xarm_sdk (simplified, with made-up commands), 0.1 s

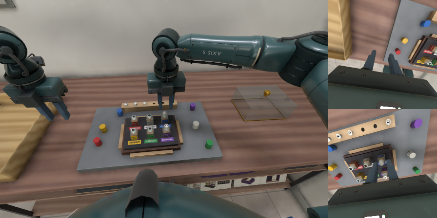R 470 -52 133, 0 0 -100, 0 -100 0, 25. L 429 278 161, 1 1 -100, -1 -100 -1, 36. Base. Camera 110 -8 481, 70 -7 -71, -10 -99 0
right.set_servo_cartesian([470.2, -52.1, 132.7, 180.0, -0.2, -0.3])
right.set_gripper_position(193)
left.set_servo_cartesian([429.0, 277.9, 161.4, -179.7, -0.3, -0.7])
left.set_gripper_position(276)
base.move(0.0, 0.0, 0.0)

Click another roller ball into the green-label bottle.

right.set_servo_cartesian([507.9, -67.8, 147.5, 180.1, -0.1, -0.3])
left.set_servo_cartesian([429.2, 277.9, 161.2, -179.7, -0.3, -0.7])
base.move(0.0, -0.1, 0.0)
